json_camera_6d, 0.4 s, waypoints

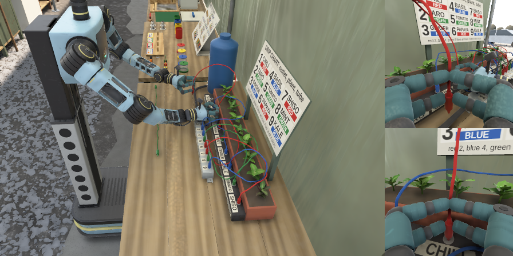R 141 -93 1444, 95 -18 27, 33 59 -73, 0, tips 19 -5 109, 19 7 109, -19 12 108, -19 -11 108. L 16 -213 1484, 84 36 -40, -54 52 -67, 0, tips 19 7 109, 19 -6 109, -19 -11 108, -19 12 108. Base. Camera 926, 3 -77 -63
{"right": {"position": [0.141, -0.093, 1.444], "rotation": [0.028, -0.783, -0.621, 0.326, 0.595, -0.735], "gripper": 0.000, "thumb": [0.019, -0.005, 0.109], "index": [0.019, 0.007, 0.109], "middle": [-0.019, 0.012, 0.108], "ring": [-0.019, -0.011, 0.108]}, "left": {"position": [0.016, -0.213, 1.484], "rotation": [0.031, -0.779, -0.627, -0.537, 0.516, -0.667], "gripper": 0.000, "thumb": [0.019, 0.007, 0.109], "index": [0.019, -0.006, 0.109], "middle": [-0.019, -0.011, 0.108], "ring": [-0.019, 0.012, 0.108]}, "base": [0.000, 0.000, 0.000]}

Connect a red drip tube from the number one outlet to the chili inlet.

{"right": {"position": [0.140, -0.090, 1.446], "rotation": [0.030, -0.784, -0.620, 0.326, 0.594, -0.735], "gripper": 0.000, "thumb": [0.019, -0.001, 0.106], "index": [0.019, -0.001, 0.103], "middle": [-0.019, 0.004, 0.103], "ring": [-0.019, -0.004, 0.103]}, "left": {"position": [0.016, -0.213, 1.484], "rotation": [0.031, -0.778, -0.627, -0.537, 0.516, -0.667], "gripper": 0.000, "thumb": [0.019, 0.002, 0.106], "index": [0.019, 0.001, 0.103], "middle": [-0.019, -0.004, 0.104], "ring": [-0.019, 0.005, 0.103]}, "base": [0.000, 0.000, 0.000]}
